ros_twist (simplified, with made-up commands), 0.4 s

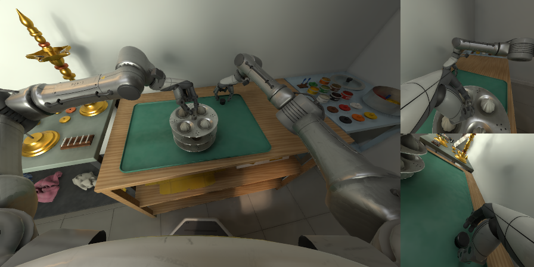R 810 -122 41, 0 0 -100, 31 95 0, 47, tips 13 18 134, 26 82 135, 7 81 135, -11 44 71. L 526 38 197, -30 -40 -86, -81 59 0, 5, tips 16 -36 133, 17 -65 135, 7 -48 67, -12 -46 60. Camera 133 2 535, 63 1 -78, 2 -100 0

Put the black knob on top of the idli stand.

right_twist: {linear: {x: -0.001, y: -0.001, z: -0.022}, angular: {x: 0.00, y: 0.00, z: 0.00}}
right_gripper: {position: 0.031}
right_thumb: {thumb_x: 0.000, thumb_y: 0.006, thumb_z: 0.000}
right_index: {index_x: 0.000, index_y: -0.011, index_z: 0.000}
right_middle: {middle_x: 0.000, middle_y: -0.012, middle_z: 0.000}
right_ring: {ring_x: 0.000, ring_y: 0.000, ring_z: 0.000}
left_twist: {linear: {x: 0.000, y: -0.001, z: -0.020}, angular: {x: 0.00, y: 0.00, z: 0.00}}
left_gripper: {position: 0.005}
left_thumb: {thumb_x: -0.003, thumb_y: 0.036, thumb_z: 0.010}
left_index: {index_x: -0.005, index_y: -0.034, index_z: 0.008}
left_middle: {middle_x: 0.000, middle_y: 0.000, middle_z: 0.000}
left_ring: {ring_x: 0.000, ring_y: 0.000, ring_z: 0.000}
